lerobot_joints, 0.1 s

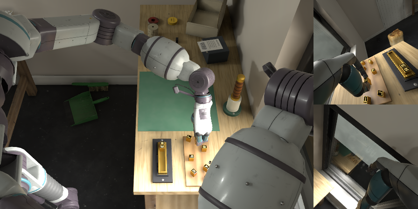R joints 97 48 -60 94 -114 91 -142, 757 -277 590, 0 0 -100, 100 0 0, 119, tips 21 -14 152, 30 130 154, 6 130 155. L joints 64 40 -73 87 96 -59 -56, 647 90 83, 0 0 -100, 1 100 0, 4, tips 21 -41 152, 25 -75 154, 9 -56 79. Torso joints 567. Base. Camera 344 -610 1244, 12 61 -78, 98 -18 1
{"right_j1.pos": 96.9, "right_j2.pos": 48.3, "right_j3.pos": -60.4, "right_j4.pos": 93.5, "right_j5.pos": -113.7, "right_j6.pos": 91.5, "right_j7.pos": -141.5, "right_grip.pos": 100, "right_thumb_x.pos": 21.3, "right_thumb_y.pos": -13.6, "right_thumb_z.pos": 151.9, "right_index_x.pos": 30.0, "right_index_y.pos": 129.6, "right_index_z.pos": 153.6, "right_middle_x.pos": 5.7, "right_middle_y.pos": 130.3, "right_middle_z.pos": 154.5, "left_j1.pos": 63.6, "left_j2.pos": 39.6, "left_j3.pos": -73.0, "left_j4.pos": 86.6, "left_j5.pos": 95.5, "left_j6.pos": -59.4, "left_j7.pos": -56.4, "left_grip.pos": 3, "left_thumb_x.pos": 21.3, "left_thumb_y.pos": -40.9, "left_thumb_z.pos": 152.2, "left_index_x.pos": 24.7, "left_index_y.pos": -75.1, "left_index_z.pos": 154.3, "left_middle_x.pos": 9.0, "left_middle_y.pos": -55.8, "left_middle_z.pos": 79.1, "t1.pos": 567.0, "forward.pos": 0.0, "left.pos": 0.0, "turn_left.pos": 0.0}

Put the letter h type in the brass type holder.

{"right_j1.pos": 96.9, "right_j2.pos": 48.3, "right_j3.pos": -60.4, "right_j4.pos": 93.5, "right_j5.pos": -113.7, "right_j6.pos": 91.5, "right_j7.pos": -141.5, "right_grip.pos": 100, "right_thumb_x.pos": 21.2, "right_thumb_y.pos": -13.5, "right_thumb_z.pos": 151.9, "right_index_x.pos": 30.0, "right_index_y.pos": 129.5, "right_index_z.pos": 153.6, "right_middle_x.pos": 5.7, "right_middle_y.pos": 130.2, "right_middle_z.pos": 154.5, "left_j1.pos": 63.5, "left_j2.pos": 39.8, "left_j3.pos": -72.9, "left_j4.pos": 87.0, "left_j5.pos": 95.5, "left_j6.pos": -59.0, "left_j7.pos": -55.8, "left_grip.pos": 0, "left_thumb_x.pos": 23.8, "left_thumb_y.pos": -61.5, "left_thumb_z.pos": 145.3, "left_index_x.pos": 27.6, "left_index_y.pos": -55.0, "left_index_z.pos": 147.1, "left_middle_x.pos": 9.0, "left_middle_y.pos": -55.4, "left_middle_z.pos": 79.3, "t1.pos": 567.1, "forward.pos": 0.0, "left.pos": 0.0, "turn_left.pos": 0.0}
